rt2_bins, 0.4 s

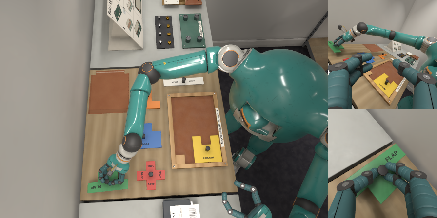R 713 -306 71, 66 -5 -75, 17 -96 20, 10, tips 0 -15 145, 12 14 146, -12 9 146. L 453 75 257, -13 -99 -7, -94 10 32, 40, tips 0 29 145, 12 -28 146, -12 -28 146. Base. Camera 701 -30 1158, -32 -27 -91, -67 74 2

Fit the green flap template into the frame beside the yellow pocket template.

0 85 143 134 128 129 176 255 128 128 128 128 128 128 128 128 128 128 128 128 128 128 128 175 128 128 128 128 128 128 128 128 128 128 128 128
